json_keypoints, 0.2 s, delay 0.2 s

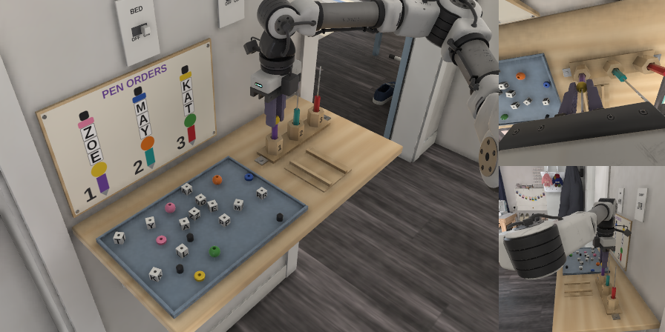R 700 38 98, 0 0 -100, 5 -100 0, 19. Camera 170 684 670, 52 -56 -65, -73 -68 -1
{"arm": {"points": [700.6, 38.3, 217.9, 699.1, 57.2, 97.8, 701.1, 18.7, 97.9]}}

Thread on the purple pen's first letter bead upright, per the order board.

{"arm": {"points": [700.6, 38.4, 222.9, 698.8, 62.7, 102.8, 701.4, 13.3, 103.0]}}
